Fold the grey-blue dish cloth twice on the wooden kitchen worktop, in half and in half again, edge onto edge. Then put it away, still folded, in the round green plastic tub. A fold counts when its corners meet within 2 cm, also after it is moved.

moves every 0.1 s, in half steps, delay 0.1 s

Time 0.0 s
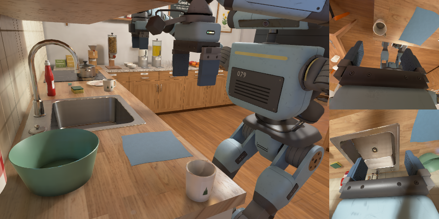C519 R472515502500600500542500409094e503482596 L515522365500600500457500590094e610492338

hold
R503510490499510498500 L498510508502492499500
R507526477497526495494 L495522517505478497494
R510542463496540491500 L490536526507464496500
R514552452495550488495 L489544532512456495492
R515556448495556488500e486504469 L488546536514452496500e487512502
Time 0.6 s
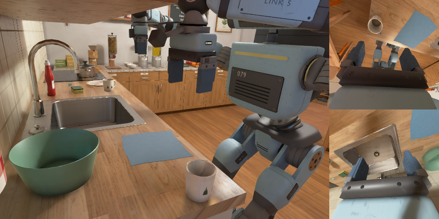C519 R474523494506600496515495401085e500484591 L513529370502600506436496577084e608494338

R515558448495560488496e488502469 L487548538514448496497
R517556447494562486500e487506471 L488546540512446495500
R515556448494562486497e487510473 L488548540512446495497
R513556448494562486500e487512473 L487548538514446496500
R513556448493562488496e489510474 L488546536514448494496
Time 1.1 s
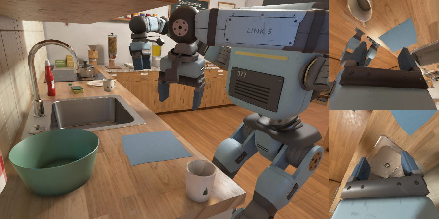C519 R478539479514598485457493410078e496486583 L510543381500598519407493535078e604498339

R515556446493562488500e489508472 L487546538514448494500
R515556448493562488497e490508470 L486548540514446496496
R514558446494562486500e489508466 L485550539514446496500
R514562444494562486500e491506460 L485550539514446496500
R516566438495552490500 L482558547512454495500
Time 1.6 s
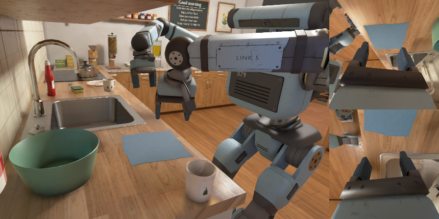C519 R481554466514595473416497446071e494488576 L506555391493595530401497488070e602502339

R519572433496536493500 L480566557507468496500
R518568437497520495500 L479564558504484499500
R517558447 L481556551502494501500
R512536466 L488538534
R506514487
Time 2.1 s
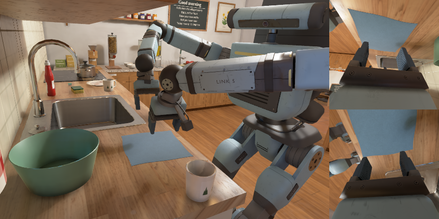C519 R486572449511594468405500468071e490493557 L501572406489594533405500468070e592509343

L501500502
hold
R500500500
R500514500 L499516504e495496505
R501538502e496510493 L499538512e488508507
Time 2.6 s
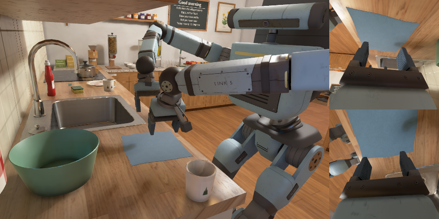C519 R487573449511594468405500467071e490494557 L501573406489594533405500468070e592509343

R501560504e493520490 L498558516e483524508
R501570504e491528487 L498570514
R501568502 L499570510500498500500
R499564502 L498564506
R499554502 L499554502
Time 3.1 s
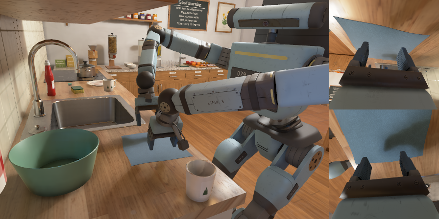C519 R487591450511594468406500467071e488501553 L501591410489594533406500467070e587517345

R500540500 L500540500
R500524500 L501524498
R500508500
hold
R500500500500500500497 L500500500500500500497
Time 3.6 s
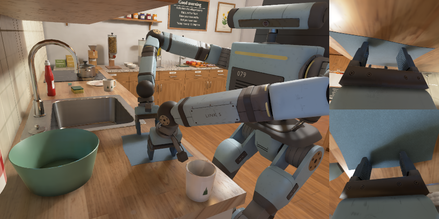C519 R487597450511594467405500467071e487504552 L501597410489594533406500467070e587520345

R500500500 L500500500
R501502498 L499502502
R501506498 L499506502
R501508498 L499510502
R501510498 L499512502
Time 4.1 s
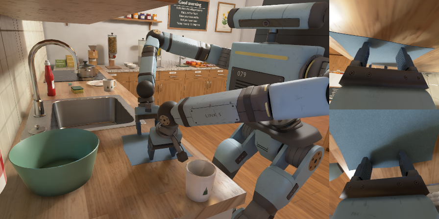C519 R487597449511594467405500467068e487505552 L501597410488594532406500467067e586520345

hold
L499510502500500500503
L499510502500500500503
R500508500
L500510500500500500497
hold
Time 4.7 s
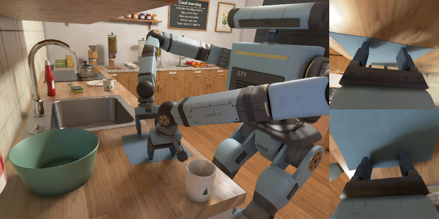C519 R487597449511594468405500467068e487505551 L501597410489594532406500467070e586520346

hold
hold
hold
R500508500500500500490 L500510500502500501490
R500510500500500500490 L500510500502500501490
R501510498500500500490 L498508499500500500490
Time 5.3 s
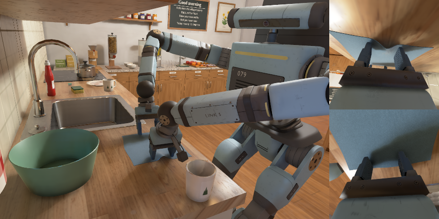C519 R487597449511594467405500467058e487505552 L501597410488594533406500467057e586521345

R500508500500500500490 L498508499500500500490
R500508500500500500490 L498510499500500500490
R498508499500500500490 L500510500500500500490
R498510499500500500490 L500510500500500500490
R498508499500500500490 L498508499500502500490
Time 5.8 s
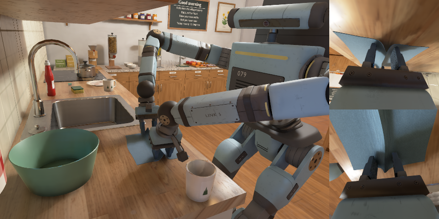C519 R487597449511594467405499467035e487505551 L501597410488594532406500467029e586520346

R500508500501500498490 L498508499500502500490
R498508499501500498490 L498510499500500500490
R498510499500500500490 L500510500502500499493
R500508500500500500492 L500508500
L500508500500500500500
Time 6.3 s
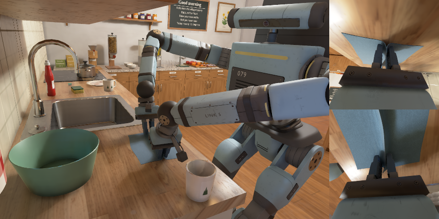C519 R487597449511594468405500468011e487505552 L501597410489594533405500468012e586521345

hold
R500510500
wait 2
R500508500500500500489 L500508500501500498488
L500506500
hold
